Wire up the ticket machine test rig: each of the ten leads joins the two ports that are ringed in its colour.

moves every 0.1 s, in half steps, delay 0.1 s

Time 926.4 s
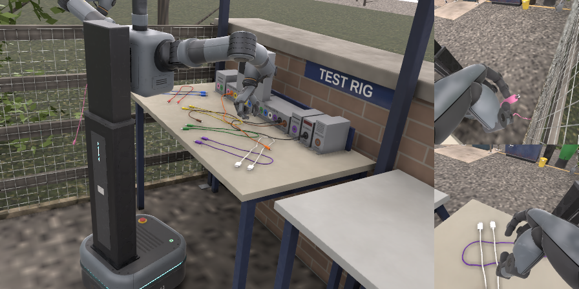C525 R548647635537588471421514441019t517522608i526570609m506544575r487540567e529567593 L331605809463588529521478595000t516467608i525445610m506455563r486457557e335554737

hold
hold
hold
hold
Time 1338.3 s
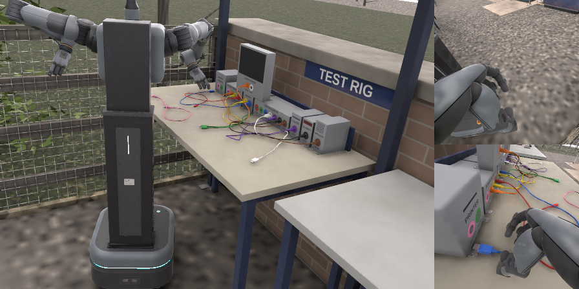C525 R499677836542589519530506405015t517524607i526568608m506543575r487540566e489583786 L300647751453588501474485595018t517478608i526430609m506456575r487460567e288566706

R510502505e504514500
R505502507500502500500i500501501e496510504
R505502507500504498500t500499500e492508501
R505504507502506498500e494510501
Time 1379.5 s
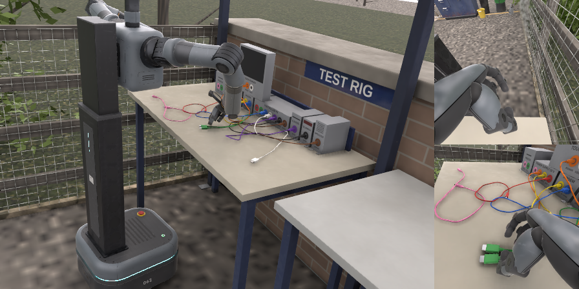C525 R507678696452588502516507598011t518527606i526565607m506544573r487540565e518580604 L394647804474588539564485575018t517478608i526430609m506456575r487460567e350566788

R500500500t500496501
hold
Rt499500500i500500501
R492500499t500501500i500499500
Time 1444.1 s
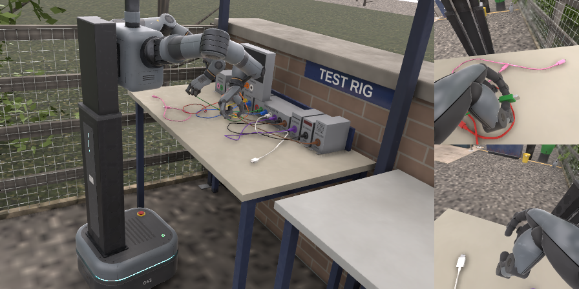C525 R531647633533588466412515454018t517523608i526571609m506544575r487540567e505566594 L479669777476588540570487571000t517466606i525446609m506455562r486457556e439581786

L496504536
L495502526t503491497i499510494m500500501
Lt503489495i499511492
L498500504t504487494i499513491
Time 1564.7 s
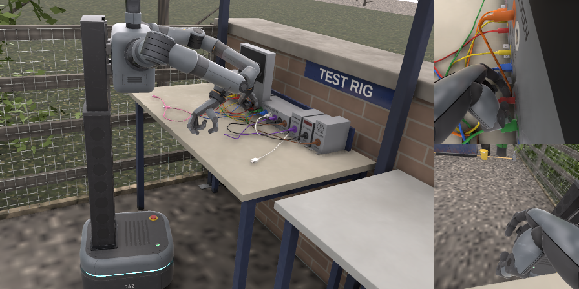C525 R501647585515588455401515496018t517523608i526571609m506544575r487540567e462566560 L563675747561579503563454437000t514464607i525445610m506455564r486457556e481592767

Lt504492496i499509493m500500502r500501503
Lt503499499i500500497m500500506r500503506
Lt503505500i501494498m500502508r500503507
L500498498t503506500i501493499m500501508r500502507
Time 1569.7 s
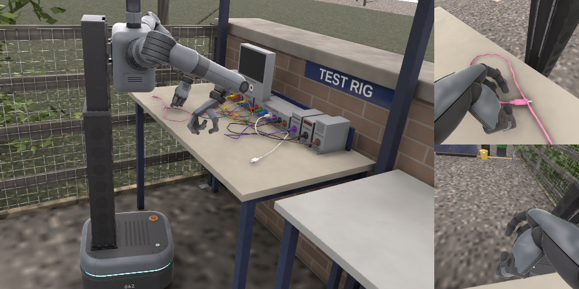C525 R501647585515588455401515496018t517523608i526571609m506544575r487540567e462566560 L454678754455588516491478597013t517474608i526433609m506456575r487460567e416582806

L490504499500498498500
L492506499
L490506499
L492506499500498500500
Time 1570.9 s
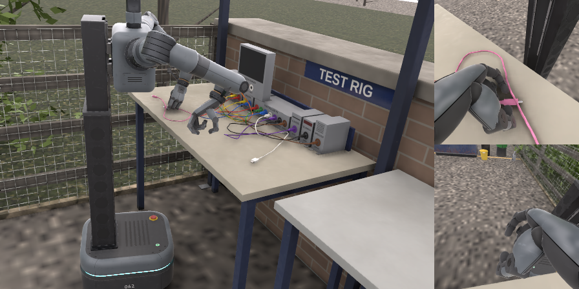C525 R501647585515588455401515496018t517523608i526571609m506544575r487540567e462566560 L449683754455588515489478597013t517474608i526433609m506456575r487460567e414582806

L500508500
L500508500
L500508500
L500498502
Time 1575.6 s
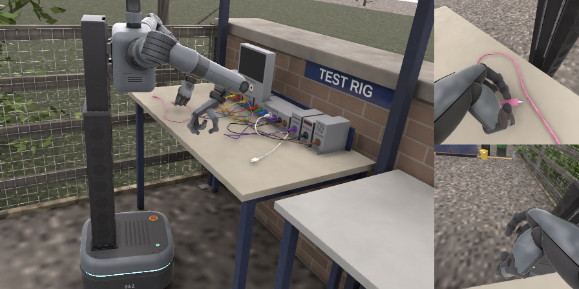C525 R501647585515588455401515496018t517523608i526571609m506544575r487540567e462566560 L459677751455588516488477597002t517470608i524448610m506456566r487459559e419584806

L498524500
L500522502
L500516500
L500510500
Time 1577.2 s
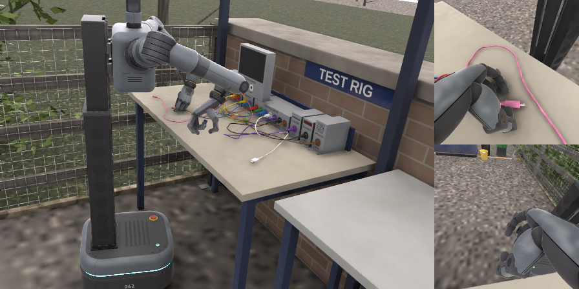C525 R501647585515588455401515496018t517523608i526571609m506544575r487540567e462566560 L459684752455588515488477597014t517475607i526434609m506456574r487460566e421587806

Lt500499500
hold
hold
L500500502500506500500
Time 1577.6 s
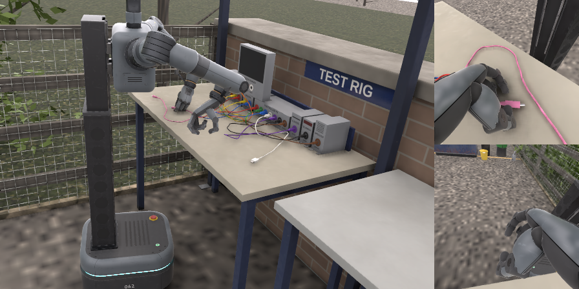C525 R501647585515588455401515496018t517523608i526571609m506544575r487540567e462566560 L459684752455588516488477597012t517474607i526434609m506456575r487460566e421587806

L498498504498514500500
L498498504498516500500
L498500504500514500500
L498504502500508500500
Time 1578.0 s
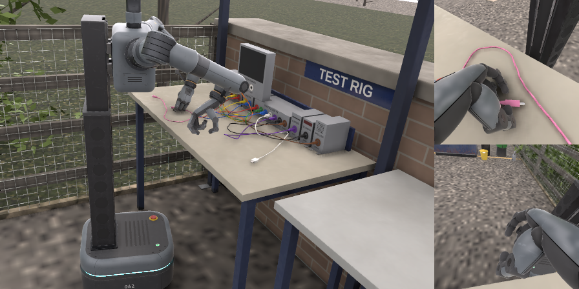C525 R501647585515588455401515496018t517523608i526571609m506544575r487540567e462566560 L459683753457588519497478597012t517474607i526434609m506456575r487460566e422588806

L500506502
L500506502
L500500500i500499500
Li500499501
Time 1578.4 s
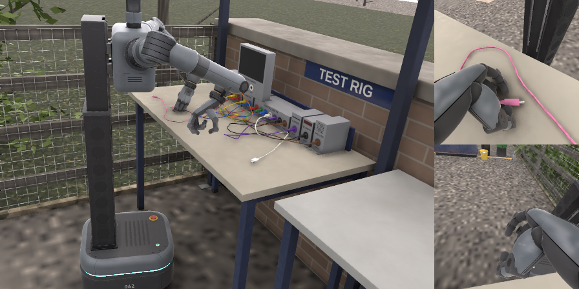C525 R501647585515588455401515496018t517523608i526571609m506544575r487540567e462566560 L459684753457588519499478598012t517474607i526435608m506456575r487460566e423589806

Li500499501
hold
hold
hold
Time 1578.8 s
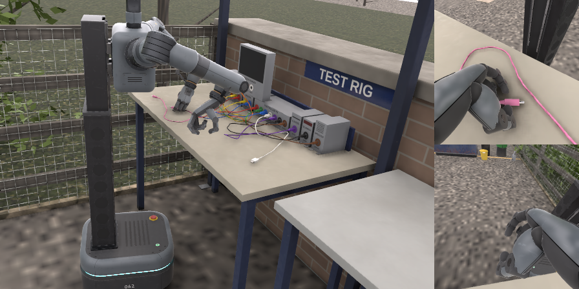C525 R501647585515588455401515496018t517523608i526571609m506544575r487540567e462566560 L459684753457588520499478598012t517474607i526434609m506456575r487460566e423589806

L500502502t500499500i500501500
L500504502t500495500i500505500
L500508502
L500508502i500504500
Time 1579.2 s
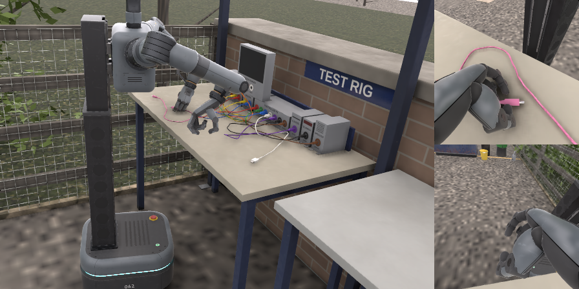C525 R501647585515588455401515496018t517523608i526571609m506544575r487540567e462566560 L459684753457588519499478598008t517471608i525437608m506456575r487460566e423589806

L500508502i500504501
L500510502t500504500i500504501
Lt500504500i500504501
Li500504501
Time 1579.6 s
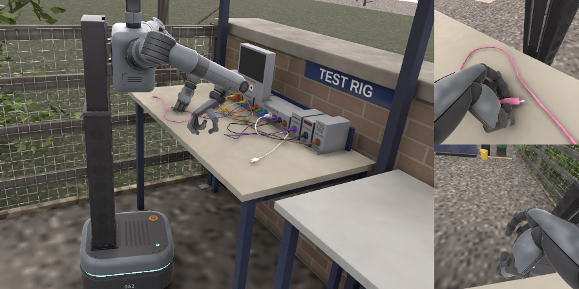C525 R501647584515588455401515496018t517523608i526571609m506544575r487540567e462566560 L459685753457588519499479598005t517471607i525443608m506456575r487460566e423589806

Li500504501
Li500504501
L500498504i500504501
L498486504i500504500
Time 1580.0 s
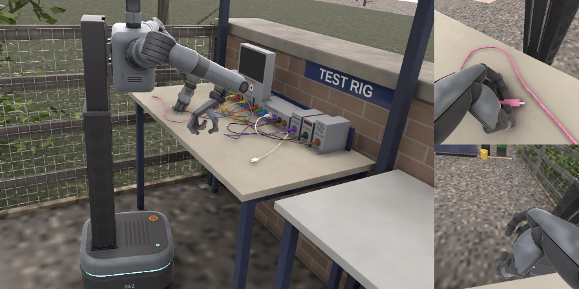C525 R501647585515588455401515496018t517523608i526571609m506544575r487540567e462566560 L459684753458589519499478598004t517473608i524448609m506456575r487460566e423589806

L500476502i500505499
L500474500t500498500i500502499
L498476498t501493498i500504497m500500498r500500498
L498478500t500498500i500501499m500500501r500500501
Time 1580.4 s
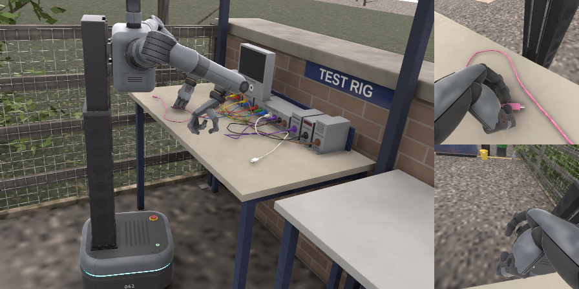C525 R501647585515588455401515496018t517523608i526571609m506544575r487540567e462566560 L459679753458588520499478598000t518471607i524452608m506456574r487460566e421586806

L500482500t500495500i500498501m500500501r500500501
L502488500t499495501i500496502m500500501
hold
Lt500494500
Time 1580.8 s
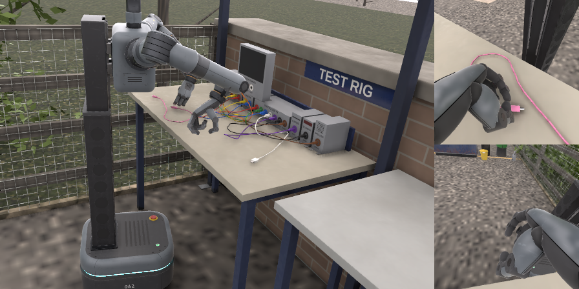C525 R501647585515588455401515496018t517523608i526571609m506544575r487540567e462566560 L459676753457588520499478598000t517465608i524450609m506456575r487460567e420584806

Lt500494500
Lt500495500
Lt500501500i500495500
Lt500508500i501490500
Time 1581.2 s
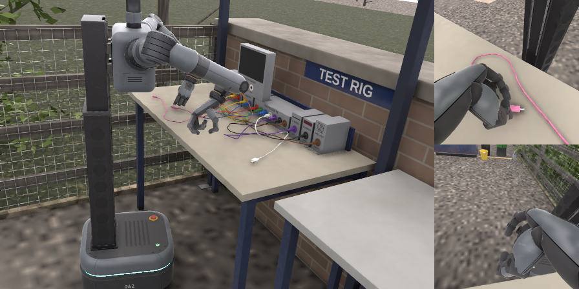C525 R501647585515588455401515496018t517523608i526571609m506544575r487540567e462566560 L459676753457588520499478598000t517461608i524448609m506456575r487460567e420584806

Lt500513500i501486500
Lt500512500i501488500
hold
hold
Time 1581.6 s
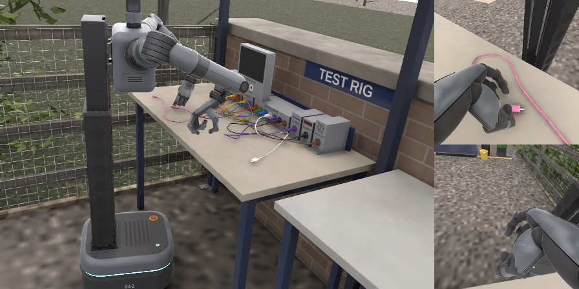C525 R501647585515588455401515496018t517523608i526571609m506544575r487540567e462566560 L459676753457588520499478598013t517474608i526433609m506456575r487460567e420584806

hold
hold
L498502502500502500500t500499500i500501500
L498506504496506502500
L499508506494508501500
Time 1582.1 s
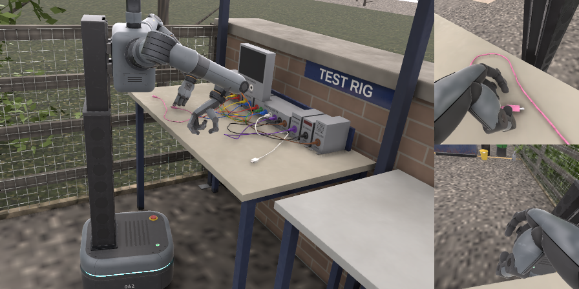C525 R501647585515588455401515496018t517523608i526571609m506544575r487540567e462566560 L459677754457588519501479598013t517474608i526433609m506456575r487460567e420585806

L499510508494508503500
L499510506494508503500
L500510504494508503500
L498510502496506502500
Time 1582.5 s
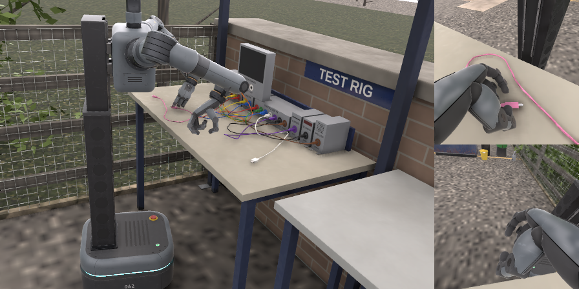C525 R501647585515588455401515496018t517523608i526571609m506544575r487540567e462566560 L459679755457588518507484598013t517474608i526433609m506456575r487460567e422587806

L498510500498504502500
L498510500
L498512502500502500500
L500512502
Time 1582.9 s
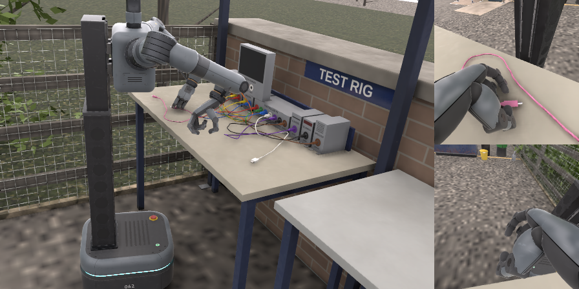C525 R501647585515588455401515496018t517523608i526571609m506544575r487540567e462566560 L458682755456588518510485598013t517474608i526433609m506456575r487460567e423589806

L500510500
L500510500
L500508500
L498508500
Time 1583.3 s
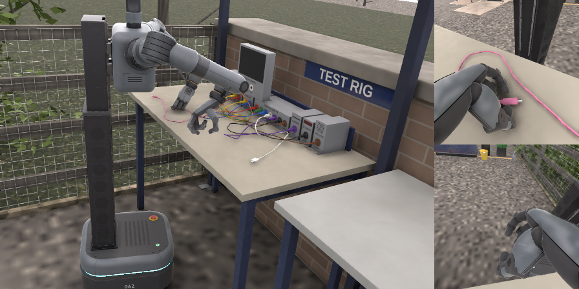C525 R501647585515588455401515496018t517523608i526571609m506544575r487540567e462566560 L458684755456588518510485598013t517474608i526433609m506456575r487460567e424590806

L498508500
L500508500
L500500500
hold
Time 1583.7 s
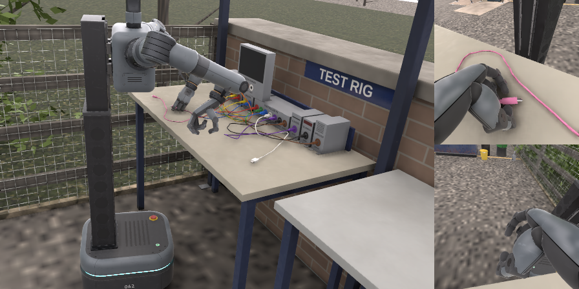C525 R501647585515588455401515496018t517523608i526571609m506544575r487540567e462566560 L458684755457588518510486598012t517474608i526434608m506456575r487460567e424591806

Li500499501
hold
hold
hold
Lt500496499i499504500
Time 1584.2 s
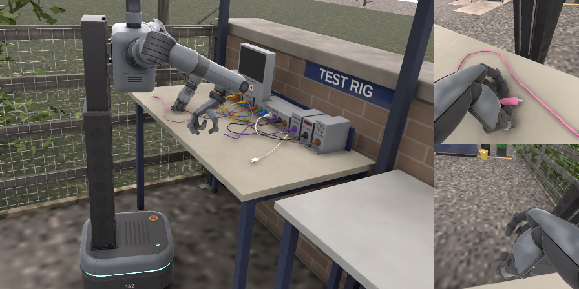C525 R501647585515588455401515496018t517523608i526571609m506544575r487540567e462566560 L458684755457588518510485598012t517474608i526434609m506456575r487460567e424591806

L500502500t500495500i499505500
L500504502
L500506502i499505500
Lt500499500i499504501
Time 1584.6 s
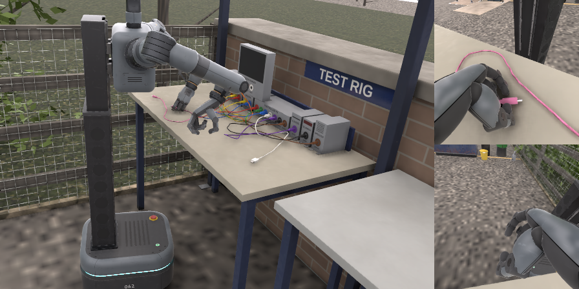C525 R501647585515588455401515496018t517523608i526571609m506544575r487540567e462566560 L458684755457588518510485598006t517469608i525438609m506456575r487460567e424591806

L500506502t500499500i499504501
Lt500498500i500505500
Lt500496500i500505500
Lt500500499i500501500
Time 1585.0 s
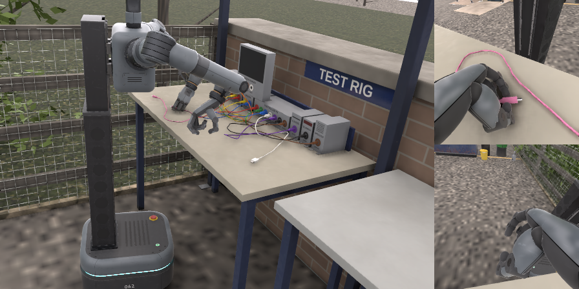C525 R501647585515588455401515496018t517523608i526571609m506544575r487540567e462566560 L458685755457588518510486598002t517468608i525444609m506456575r487460567e424591806

Lt500496498i500503498m500500499r500500499
L500498502t501492497i500506496m500500497r500500497
L500488502t501490497i499508496
L500480500t501493498i499506497m500500497r500500497
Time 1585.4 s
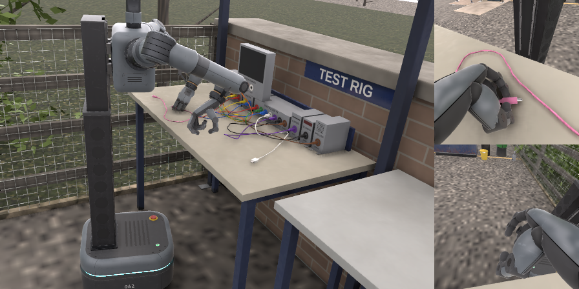C525 R501647585515588455401515496018t517523608i526571609m506544575r487540567e462566560 L458684755457588518510485598000t517467607i525445608m506456574r487460566e424591806

L500474498t501496498i500504498m500500497r500500497
L500474498t501496499i500504499m500500497r500500497
L500478500m500500497r500500497
L500484500m500500497r500500497
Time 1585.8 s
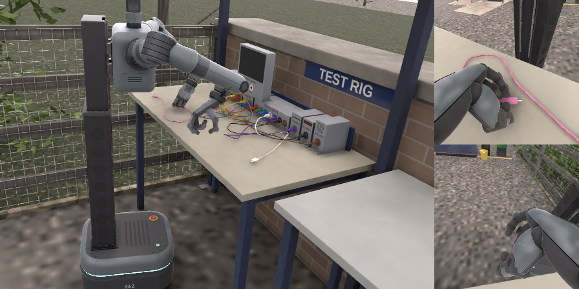C525 R501647585515588455401515496018t517523608i526571609m506544575r487540567e462566560 L458679755457588518510485598000t516467608i525445609m506456569r487460561e422587806

L500488500m500500497r500499498
hold
hold
Li500504497m500499499r500499499
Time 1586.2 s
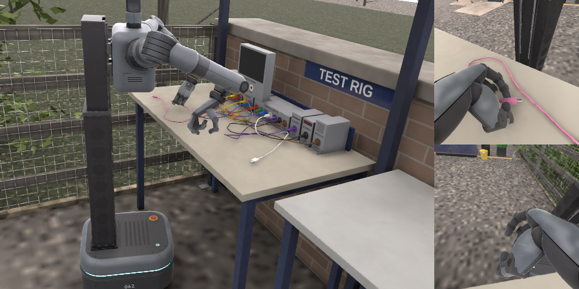C525 R501647585515588455401515496018t517523608i526571609m506544575r487540567e462566560 L458677755457588518510485598000t516467608i525445609m506456566r487459559e421586806

hold
L500498502t502495498i500505497r500499499
L500484502t502494497m500500499
L504470502500504500500m500500498r500499499
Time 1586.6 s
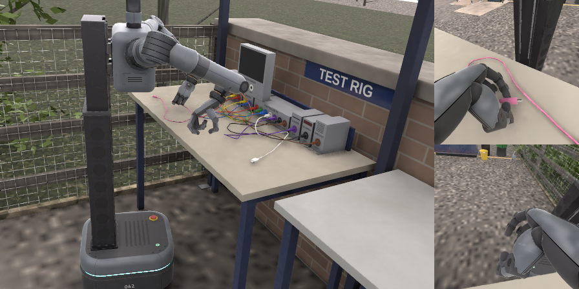C525 R501647585515588455401515496018t517523608i526571609m506544575r487540567e462566560 L458676755456588518510485598000t517467608i525446609m506455565r487458558e421586806

L511458507502518498500
L518454516504534496500
L527460525504546496500i499506497
L535468530504550496500t501492497i499507496
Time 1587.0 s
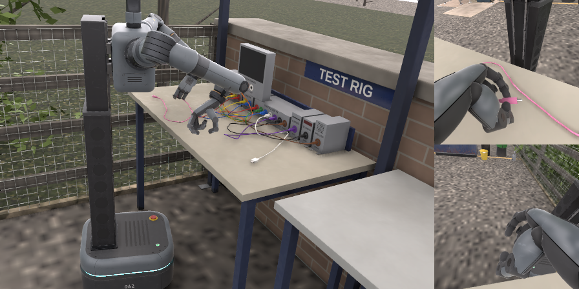C525 R501647585515588455401515496018t517523608i526571609m506544575r487540567e462566560 L461667758462589527528483595000t517467608i525445609m506455564r486457557e424584806

L540474535506550497500t502491496i500508495
L540480537507552495500t502490496i499509495
L540486539505552494500t502489495i499510494
L542488541503552494500t503488494i499511493
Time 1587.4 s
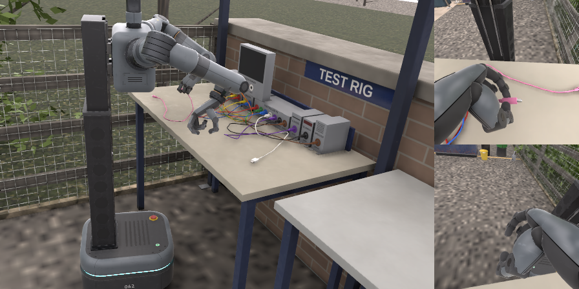C525 R501647585515588455401515496018t517523608i526571609m506544575r487540567e462566560 L470662767480589542561478576000t516466607i525446609m506455564r486457557e431584805

L544492543503550492500
L544494543503550492500r500500499
L546496543503550492500
L545496545501550492500
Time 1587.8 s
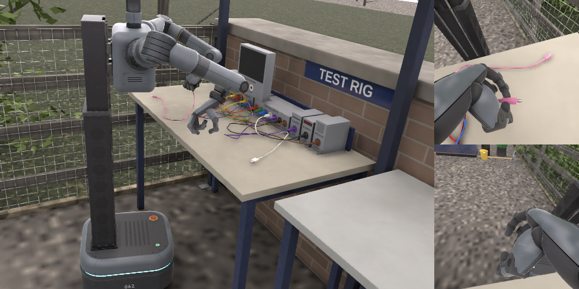C525 R501647585515588455401515496018t517523608i526571609m506544575r487540567e462566560 L481661776502588547584473547000t516466607i525446609m506455564r486457556e435584804

L545500545501552494500e504486498
L545502547501552494500e502482498
L545504545499550492500e496486500
L545506547499550492500e492494501
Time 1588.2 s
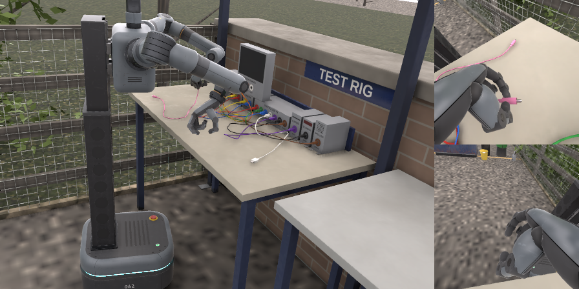C525 R501647585515588455401515496018t517523608i526571609m506544575r487540567e462566560 L491661785521588542594470516000t516466607i525446609m506455564r486457556e436581803

L545508547499550494500
L545510547497550494500
L547514545495552493500
L545518545495552493500
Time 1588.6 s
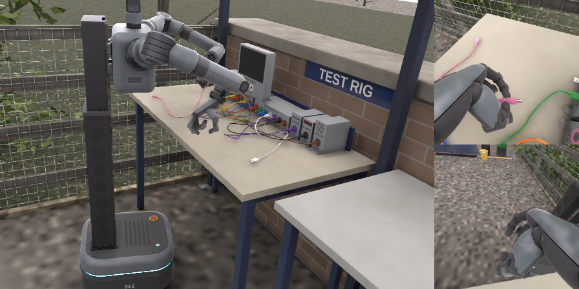C525 R501647585515588455401515496018t517523608i526571609m506544575r487540567e462566560 L503663797541587526590464477000t516466607i525446609m506455564r486457556e433580804

L544524543494550495500
L544530541496546496500
L539536532496538496500
L530540523496528498500
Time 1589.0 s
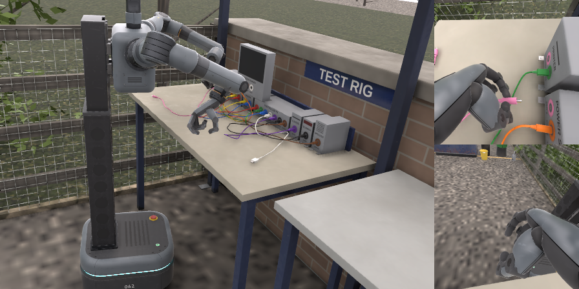C525 R501647585515588455401515496018t517523608i526571609m506544575r487540567e462566560 L512668804550586508577460451000t516466607i525446609m506455564r486457556e432581804

L521536514498514498500
L513528507
L506514503t503490495i499509494
L500504500500500500500t503494497i499506496
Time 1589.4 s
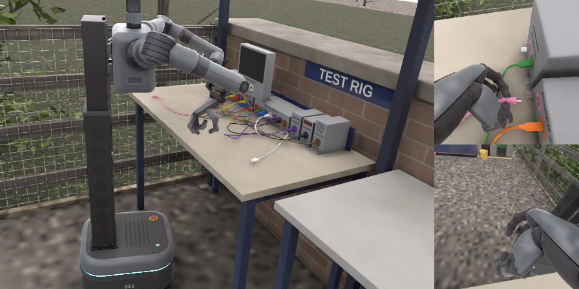C525 R501647585515588455401515496018t517523608i526571609m506544575r487540567e462566560 L517676808551586500570458442000t516466607i525446609m506455564r486457556e434585804

Lt503495498i500505497
hold
L500498500
L502498502
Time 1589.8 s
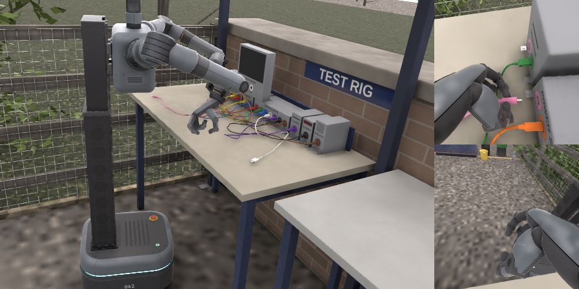C525 R501647585515588455401515496018t517523608i526571609m506544575r487540567e462566560 L517676808551586500570458442000t517467607i525446609m506455564r486457556e434585804

L508500503
L515502506500500498500
L517504508500498498500
L515504508
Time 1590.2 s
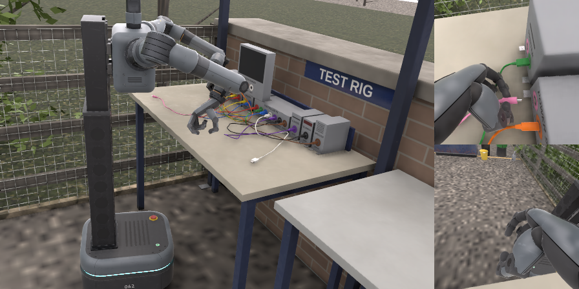C525 R501647585515588455401515496018t517523608i526571609m506544575r487540567e462566560 L520676809552585501570458442000t517467607i525446609m506455564r486457556e436586803

L513502507t502495498
L513500505500500498500i500505498
L510502505
L508504505
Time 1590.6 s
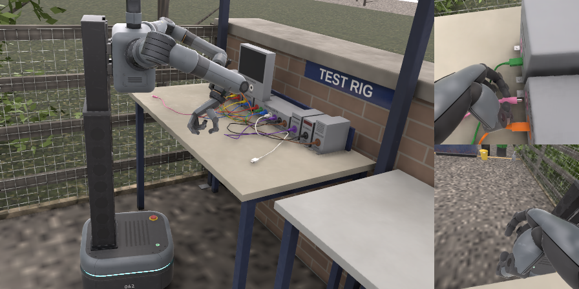C525 R501647585515588455401515496018t517523608i526571609m506544575r487540567e462566560 L523677810553585501570458442000t517467608i525445609m506455564r486457556e438587803

L506506503
L504504502
L504502502
hold
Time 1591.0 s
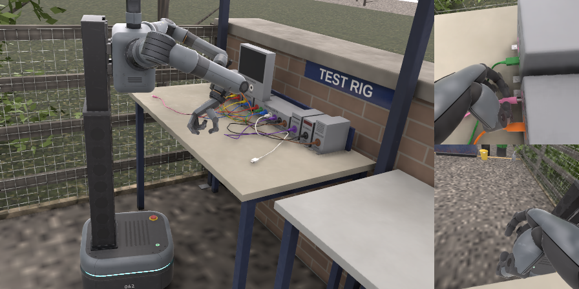C525 R501647585515588455401515496018t517523608i526571609m506544575r487540567e462566560 L524678811553585501570458442000t517467608i525445609m506455564r486457556e439588803

L504496500t502494497i500506496
L504492500t502493497i500507496
L504490502t502492496i499508495
L504490502t502491496
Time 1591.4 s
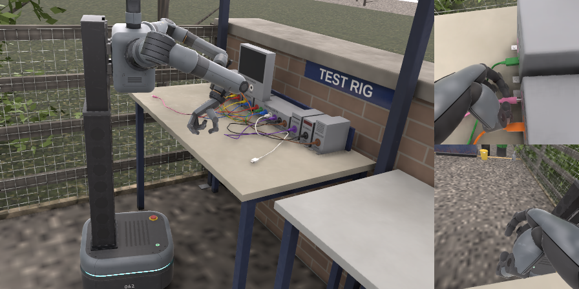C525 R501647585515588455401515496018t517523608i526571609m506544575r487540567e462566560 L524677811552585501570458442000t516466607i525446609m506455564r486457556e439588803

L504494502t503490495i499509494
L504500502t503489495i499510494
L504504502
L504506502
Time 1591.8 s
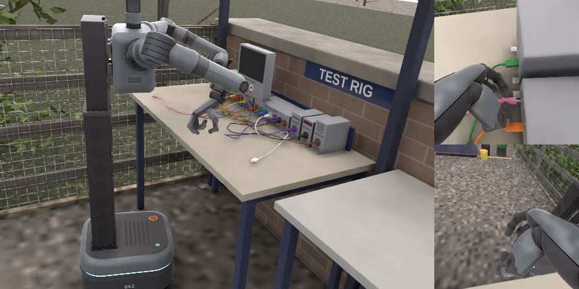C525 R501647585515588455401515496018t517523608i526571609m506544575r487540567e462566560 L524677812553585501570458442000t516466607i525446609m506455564r486457556e439588803

L504504498
L506500499
hold
L504498502
